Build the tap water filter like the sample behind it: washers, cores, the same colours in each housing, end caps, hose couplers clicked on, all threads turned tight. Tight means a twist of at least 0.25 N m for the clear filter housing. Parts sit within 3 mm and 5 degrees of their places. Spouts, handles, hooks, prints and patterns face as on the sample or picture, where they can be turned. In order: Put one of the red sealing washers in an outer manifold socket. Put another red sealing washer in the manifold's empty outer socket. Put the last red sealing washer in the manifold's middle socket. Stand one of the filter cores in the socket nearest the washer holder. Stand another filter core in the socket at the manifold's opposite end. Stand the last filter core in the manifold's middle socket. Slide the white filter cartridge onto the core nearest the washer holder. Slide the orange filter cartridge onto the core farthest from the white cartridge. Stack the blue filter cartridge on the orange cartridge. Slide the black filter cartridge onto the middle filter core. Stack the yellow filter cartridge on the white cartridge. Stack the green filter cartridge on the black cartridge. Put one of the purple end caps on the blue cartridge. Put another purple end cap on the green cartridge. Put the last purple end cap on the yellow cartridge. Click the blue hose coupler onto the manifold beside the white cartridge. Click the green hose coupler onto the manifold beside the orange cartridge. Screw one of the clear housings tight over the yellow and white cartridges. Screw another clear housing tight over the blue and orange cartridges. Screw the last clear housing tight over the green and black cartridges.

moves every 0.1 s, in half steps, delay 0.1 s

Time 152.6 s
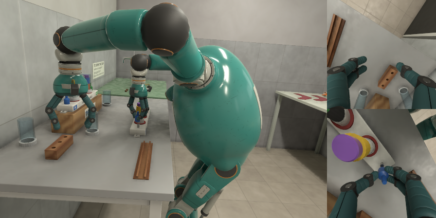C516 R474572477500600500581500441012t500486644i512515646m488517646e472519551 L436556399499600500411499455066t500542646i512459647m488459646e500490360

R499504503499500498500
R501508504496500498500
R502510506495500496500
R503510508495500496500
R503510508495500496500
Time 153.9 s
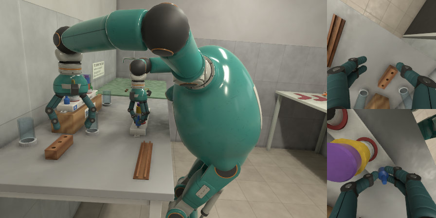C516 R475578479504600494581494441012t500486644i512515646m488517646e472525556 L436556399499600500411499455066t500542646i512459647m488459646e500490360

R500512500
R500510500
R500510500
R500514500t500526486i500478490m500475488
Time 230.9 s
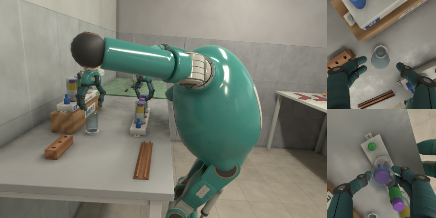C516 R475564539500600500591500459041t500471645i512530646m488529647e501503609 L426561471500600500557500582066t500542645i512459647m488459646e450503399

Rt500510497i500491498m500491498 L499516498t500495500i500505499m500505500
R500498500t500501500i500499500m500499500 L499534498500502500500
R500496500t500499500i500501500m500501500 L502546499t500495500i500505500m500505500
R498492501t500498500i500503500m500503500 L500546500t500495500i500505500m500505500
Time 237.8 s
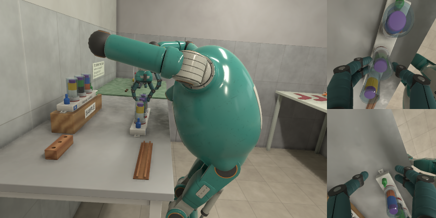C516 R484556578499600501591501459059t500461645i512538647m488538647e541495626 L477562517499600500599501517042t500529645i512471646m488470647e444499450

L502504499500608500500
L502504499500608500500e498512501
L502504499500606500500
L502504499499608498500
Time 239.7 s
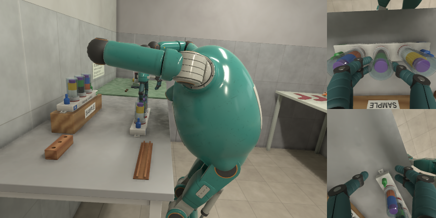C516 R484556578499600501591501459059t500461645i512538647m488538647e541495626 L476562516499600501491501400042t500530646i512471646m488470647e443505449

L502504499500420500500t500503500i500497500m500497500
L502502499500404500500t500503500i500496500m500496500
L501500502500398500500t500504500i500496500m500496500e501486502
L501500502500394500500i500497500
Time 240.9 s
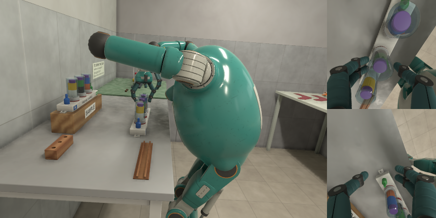C516 R484556578499600501591501459059t500461645i512538647m488538647e541495626 L477563517499600500590501544054t500536646i512465646m488464647e444500450

L498500501500396500500
L500500500502396499500
L498500501500396500500e503482501
L498500501500396500500
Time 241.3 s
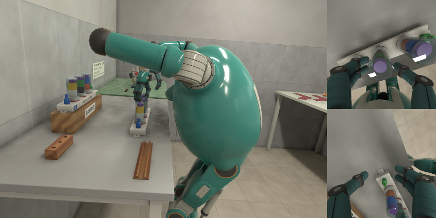C516 R484556578499600501591501459059t500461645i512538647m488538647e541495626 L477563517499600500542500591054t500536646i512465646m488464647e444497450

L498500501500394500500
L499498498500394500500
L499500498500396500500
L499500498502396499500e506480498
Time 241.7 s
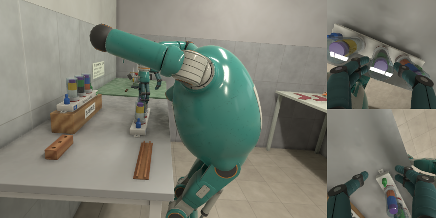C516 R484556578499600501591501459059t500461645i512538647m488538647e541495626 L476563517499600500458500591054t500536646i512465646m488464647e445493450

L499500498502396499500
L499500498500396500500
L500502500499396498500
L500500500500396500500e507480503
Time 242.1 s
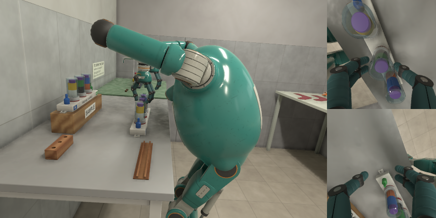C516 R484556578499600501591501459059t500461645i512538647m488538647e541495626 L476563517499600500406499535054t500536646i512465646m488464647e446489450

L501500497500396500500
L501500497500402500500
L500500500500438500500
L500500500
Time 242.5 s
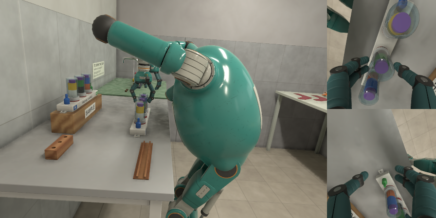C516 R484556578499600501591501459059t500461645i512538647m488538647e541495626 L476563516499600500408499461054t500536646i512465646m488464647e447485450

hold
L500500500500500500500
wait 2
L500500500500504500500t500496500i500504500m500504500
L500500500500506500500t500495500i500505500m500505500
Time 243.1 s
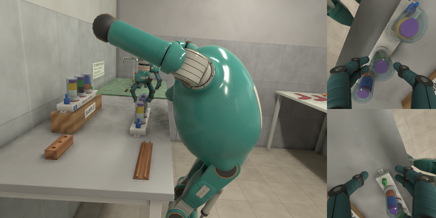C516 R484556578499600501591501459059t500461645i512538647m488538647e541495626 L476563516499600500412499452054t500536646i512465646m488464647e448485450

L500500500500506500500t500495500i500505500m500505500
L500500500500514500500t500494500i500505500m500505500
L500500500500550500500t500499500i500505500m500505500e499502498
L501500502500586500500t500499500i500501500m500501500
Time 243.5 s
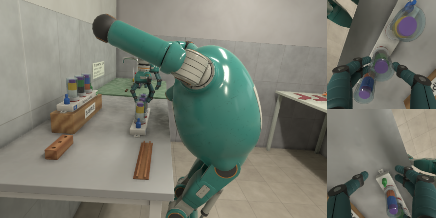C516 R484556578499600501591501459059t500461645i512538647m488538647e541495626 L476563516499600500409499458045t500532646i512470647m488469647e447485450

L501500502500606500500t500492498i500505499m500505499
L499502503500608500500t500483495i500510497m500510497
L499502503500610500500t500478493i500514496m500514496
L502500503500610500500t500480494
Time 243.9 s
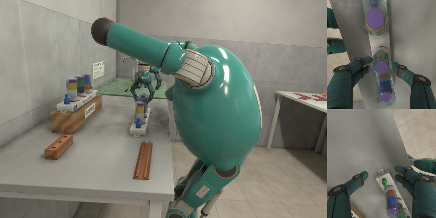C516 R484556578499600501591501459059t500461645i512538647m488538647e541495626 L476563516500600500404500527043t500531646i512471646m488470647e446489450

L502500503500608500500t500480494m500515496
L504500502500610500500
L504500502500610500500e497508499
L504500502500608500500
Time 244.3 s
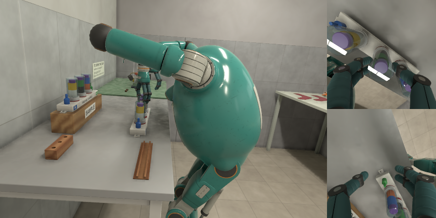C516 R484556578499600501591501459059t500461645i512538647m488538647e541495626 L476563517500600500454500589042t500530645i512471646m488471646e445494450

L504500502500610500500
L506500501500610500500
L504500499500610500500
L504500499500610500500
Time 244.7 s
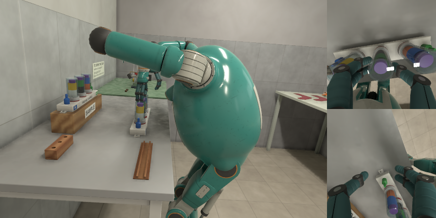C516 R484556578499600501591501459059t500461645i512538647m488538647e541495626 L476563517500600499522501598042t500530645i512471646m488470646e444496450

L504500499500610500500
L504500499500610500500
L503500498500610500500e498506497
L503500498500610500500
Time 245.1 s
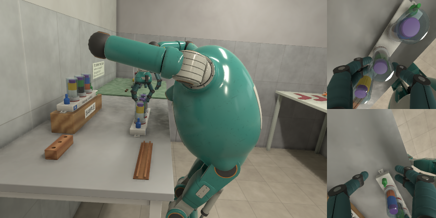C516 R484556578499600501591501459059t500461645i512538647m488538647e541495626 L477564517499600500591501542042t500530645i512471646m488470646e444500450

L503500498500610500500
L502500499500608500500
L502500499500610500500
L502500499498610501500
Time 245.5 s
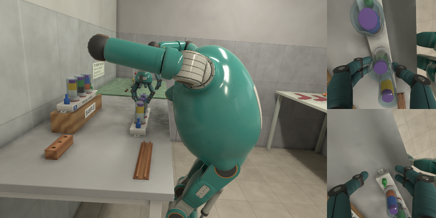C516 R484556578499600501591501459059t500461645i512538647m488538647e541495626 L477564516499600500593501464042t500529645i512471646m488470646e443502449

L502500499498610501500
L499500498500610500500
L499500498500610500500
L500498500500602500500e500502500
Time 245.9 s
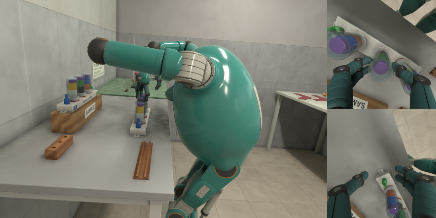C516 R484556578499600501591501459059t500461645i512538647m488538647e541495626 L477564516499600500538500407042t500530645i512471646m488470646e443505449

L500498500500564500500
L500498500500524500500
hold
hold
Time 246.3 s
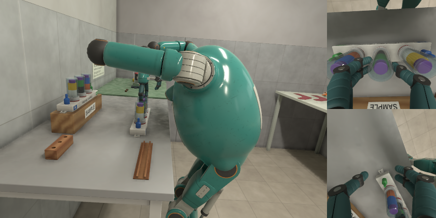C516 R484556578499600501591501459059t500461645i512538647m488538647e541495626 L476564516500600500490500400042t500530645i512471646m488470646e443506449

hold
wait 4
L503498501500498500500t500490498i500508499m500508499
L503498501500490500500t500499500i500501500m500501500
L503498501500470500500t500501500i500498500m500499500
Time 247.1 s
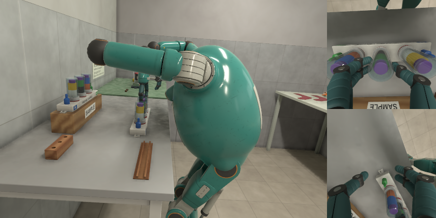C516 R484556578499600501591501459059t500461645i512538647m488538647e541495626 L476564516499600500491500400042t500530645i512471646m488470647e443506449

L503498501500444500500t500502500i500497500m500497500
L502498499500420500500t500503500i500496500m500496500
L500500500500404500500t500503500
L500500500500398500500m500499500e501484497
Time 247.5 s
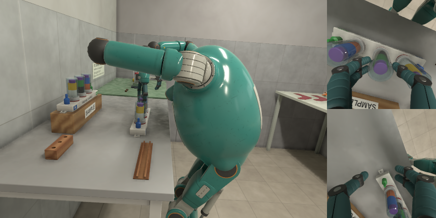C516 R484556578499600501591501459059t500461645i512538647m488538647e541495626 L477563516499600500537500407049t500533646i512467647m488466647e443505449

L501500502502396499500t500502500
L500500500500396500500i500499500
L500502500500396500500i500499500
L501500502500396500500t500501500
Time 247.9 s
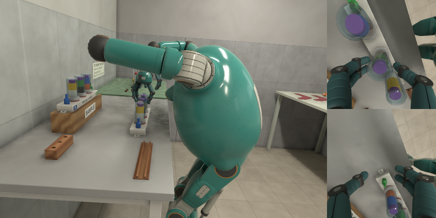C516 R484556578499600501591501459059t500461645i512538647m488538647e541495626 L477563516499600500591501459052t500535646i512466647m488465647e443502449

L501500502502394499500i500499500e503486501
L499500503502396499500
L498500501500396500500
L500500500500394500500
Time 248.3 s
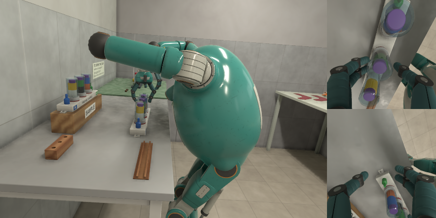C516 R484556578499600501591501459059t500461645i512538647m488538647e541495626 L477563517499600500594500535053t500536646i512465646m488465647e444500450

L500500500500396500500e503484501
L498500501500396500500
L498500501500394500500
L498500501500396500500e503484501
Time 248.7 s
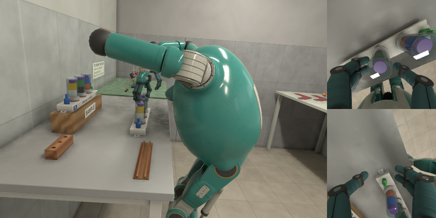C516 R484556578499600501591501459059t500461645i512538647m488538647e541495626 L477563517499600500542501591053t500536646i512465646m488465647e444497450

L498500501502396499500
L498498501502396499500
L499500498500396500500
L499500498500394500500e506480501
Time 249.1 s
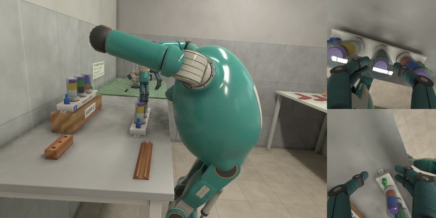C516 R484556578499600501591501459059t500461645i512538647m488538647e541495626 L477563517500600500467500594053t500536646i512465646m488465647e445494450

L499500498500394500500
L499500498500396500500
L500500500500396500500
L500498500500396500500e506476498
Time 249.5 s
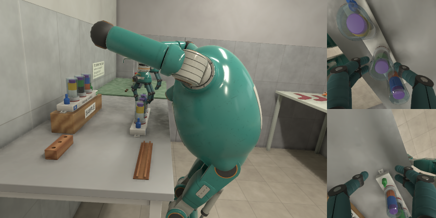C516 R484556578499600501591501459059t500461645i512538647m488538647e541495626 L476564517499600500410499544053t500536646i512465646m488465647e446491450

L499500498502396499500
L501500497502396499500
L501502497499404498500
L500500500499438498500
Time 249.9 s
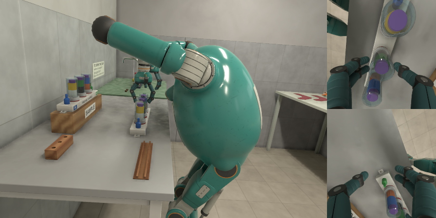C516 R484556578499600501591501459059t500461645i512538647m488538647e541495626 L476564516499600500405500469053t500536646i512465646m488465647e447487450

L501500502500476500500
L500500500
hold
hold
hold
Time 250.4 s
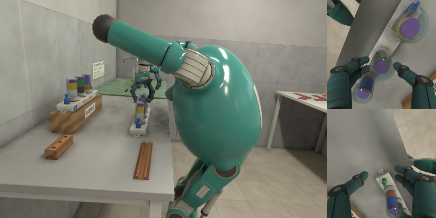C516 R484556578499600501591501459059t500461645i512538647m488538647e541495626 L476563516500600500412500452053t500536646i512465646m488465647e447486450

hold
L500502500
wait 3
L500500500500504500500t500495500i500505500m500505500
L500500500500506500500
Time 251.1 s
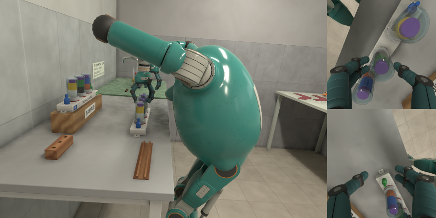C516 R484556578499600501591501459059t500461645i512538647m488538647e541495626 L476564516500600500412500452053t500536646i512465646m488465647e447486450

L500500500500506500500t500495500i500505500m500505500
L500500500500514500500t500500499i500505500m500505500
L500500500500550500500i500505500m500501500
L501500502500586500500t500499500i500501500e497512502
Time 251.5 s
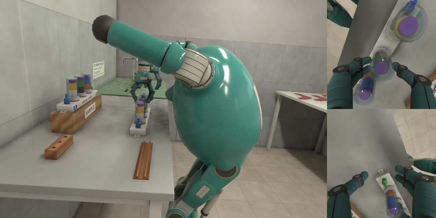C516 R484556578499600501591501459059t500461645i512538647m488538647e541495626 L476564516500600500409500458046t500533646i512470647m488470647e447486450

L499500503500604500500t500491499i500504499m500505499
L499500503500608500500t500483496i500509497m500511497
L499500503500610500500t500479494i500513496m500515496
L501500502500610500500i500514496
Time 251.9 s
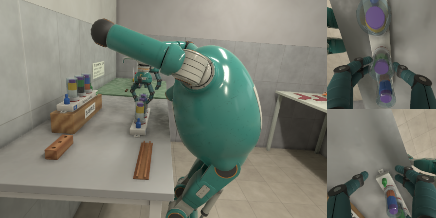C516 R484556578499600501591501459059t500461645i512538647m488538647e541495626 L476564516500600500404500527043t500532645i512471646m488471647e446490450

L502500503501610502500m500515496e496510498
L504500502501610502500
L504500502500610500500
L504500502500610500500
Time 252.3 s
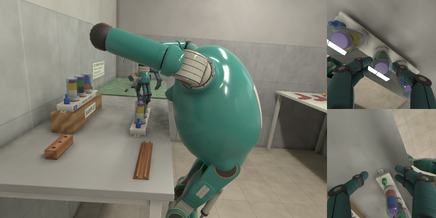C516 R484556578499600501591501459059t500461645i512538647m488538647e541495626 L476564517499600500453500588042t500531645i512472646m488471646e445493450

L504500502500610500500
L506500501500610500500
L506500501500610500500
L506500501500610500500e498510501
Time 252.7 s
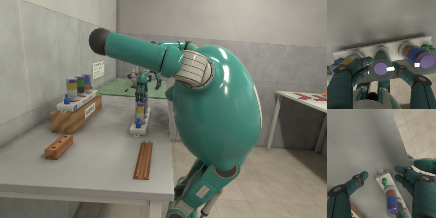C516 R484556578499600501591501459059t500461645i512538647m488538647e541495626 L476564517499600500522501598042t500531645i512472646m488471646e444497450

L504500499500610500500
L504500499500610500500
L504500499500610500500
L504500499499610498500
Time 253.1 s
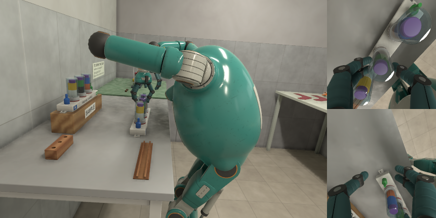C516 R484556578499600501591501459059t500461645i512538647m488538647e541495626 L476564517499600500591501542042t500530645i512471646m488471646e444500450

L503500498499610498500
L503500498500610500500e499506498
L503500498500610500500
L503500498500610500500
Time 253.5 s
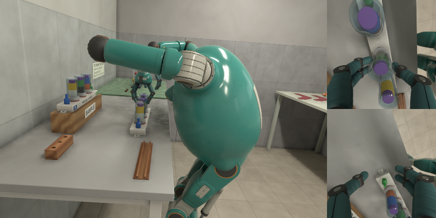C516 R484556578499600501591501459059t500461645i512538647m488538647e541495626 L477564517500600500596500473042t500530645i512471646m488471646e443503449

L502500499500610500500
L502500499500610500500
L501500497498610501500
L501500497498602501500
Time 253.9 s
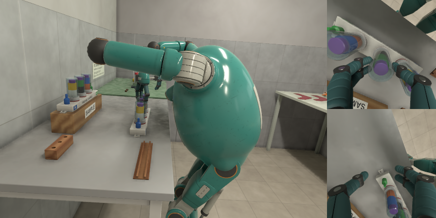C516 R484556578499600501591501459059t500461645i512538647m488538647e541495626 L477564516500600500538500407042t500530645i512471646m488471646e443505449

L500500500500564500500
L502498499500524500500
hold
hold
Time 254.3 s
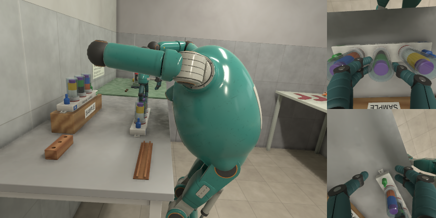C516 R484556578499600501591501459059t500461645i512538647m488538647e541495626 L476564516500600500490500400042t500530645i512471646m488471646e443507449

L502500499500496500500t500486497i500511498m500512498
L502500499500490500500t500495499i500504499m500504499e500492500
L502498499500468500500t500501500i500499500m500499500e500490500
L502500499499444498500t500502500i500498500m500498500
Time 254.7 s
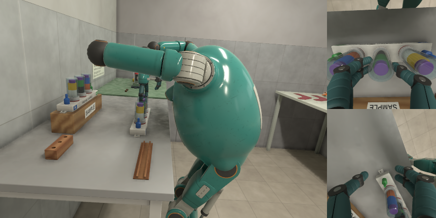C516 R484556578499600501591501459059t500461645i512538647m488538647e541495626 L476564516499600500491500400043t500531645i512471646m488470647e443506449

L502500499500420500500t500503500i500497500m500497500
L500500500500402500500t500504500i500496500m500497500
L500500500500396500500t500503500e502486499
L500500500500394500500
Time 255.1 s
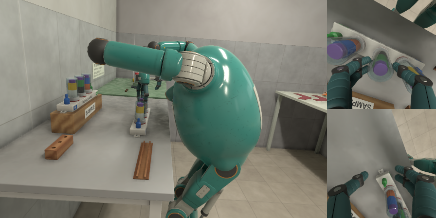C516 R484556578499600501591501459059t500461645i512538647m488538647e541495626 L477564516499600500546500411050t500534645i512468646m488466647e443505449

L501500502500396500500
L501500502502396499500i500499500
L499500503502396499500e502486499
L500500500500396500500
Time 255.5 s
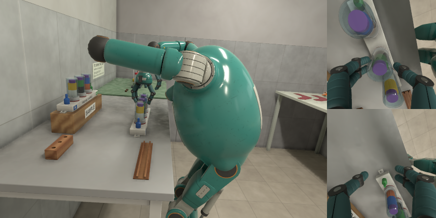C516 R484556578499600501591501459059t500461645i512538647m488538647e541495626 L477564516500600500595500469053t500535645i512466646m488465647e443503450

L501500502500396500500
L501500502500394500500
L498500501500396500500
L498500501500396500500e503484501
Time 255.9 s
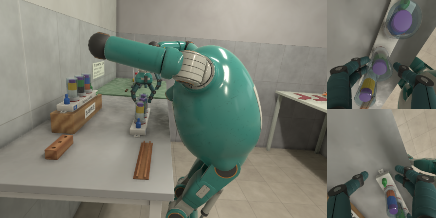C516 R484556578499600501591501459059t500461645i512538647m488538647e541495626 L477564517499600500590501544053t500535645i512466646m488465647e444500450

L498500501500396500500t500501500
L498498501500394500500
L498500501500394500500
L500500500500396500500e503486501
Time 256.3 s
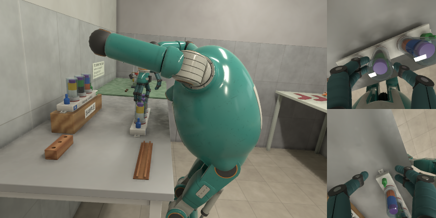C516 R484556578499600501591501459059t500461645i512538647m488538647e541495626 L477564517499600500543501590053t500536645i512466646m488465647e444497450

L500500500502396499500
L499500498500394500500
L499500498500396500500e504480499
L497500499500396500500
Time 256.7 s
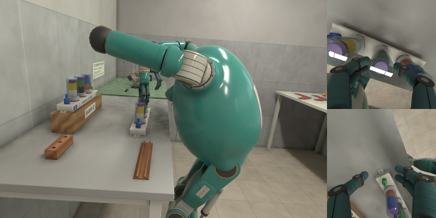C516 R484556578499600501591501459059t500461645i512538647m488538647e541495626 L477564517500600500458500591054t500536645i512466646m488465647e445495450

L497500499500396500500
L499500498500394500500
L499498498500394500500
L502500499500396500500e507476500
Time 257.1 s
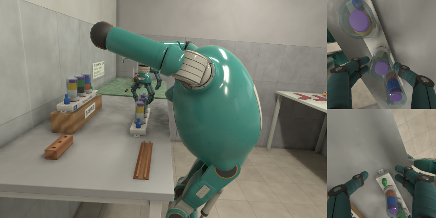C516 R484556578499600501591501459059t500461645i512538647m488538647e541495626 L476564517499600500406500535054t500536645i512466646m488465647e446491450

L502500499500396500500
L502500499500402500500
L500502500502440499500
L499500498500478500500
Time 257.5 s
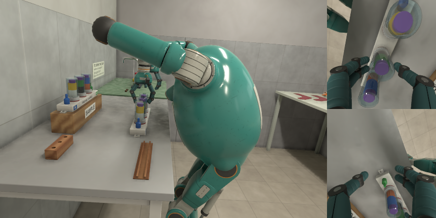C516 R484556578499600501591501459059t500461645i512538647m488538647e541495626 L476564516499600500408499461054t500536645i512466646m488465647e447487450

hold
L500500500
Lt500496501i500504501m500504500
L501500502500504500500m500505500
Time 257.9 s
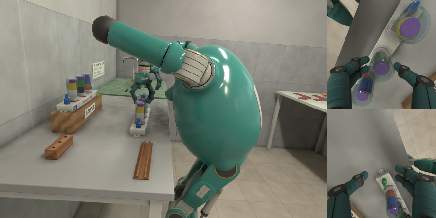C516 R484556578499600501591501459059t500461645i512538647m488538647e541495626 L476564516499600500412499452054t500536645i512466646m488465647e447486450

L500500500500506500500t500495500i500505500m500505500
L500500500500506500500t500499500i500506500m500505500
L500500500500514500500i500506500m500505500
L501500502500550500500t500496499i500503499m500503499
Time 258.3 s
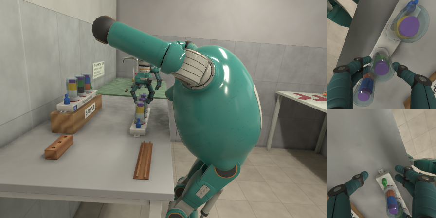C516 R484556578499600501591501459059t500461645i512538647m488538647e541495626 L476564516499600500410499456046t500533646i512470647m488470647e447487450

L498500501500588500500t500488497i500507498m500507498
L498500501500606500500t500480495i500512497m500511497
L499500503500608500500t500479494i500514496m500513496
L501500502500610500500i500515496m500514496e496516501
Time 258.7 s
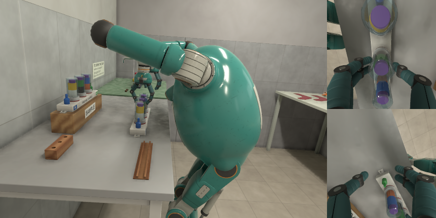C516 R484556578499600501591501459059t500461645i512538647m488538647e541495626 L476565516499600500402499518043t500531645i512471647m488471647e446490450

L501500502500612500500
L502500503500610500500
L502500503500610500500
L504500502500610500500e498510501
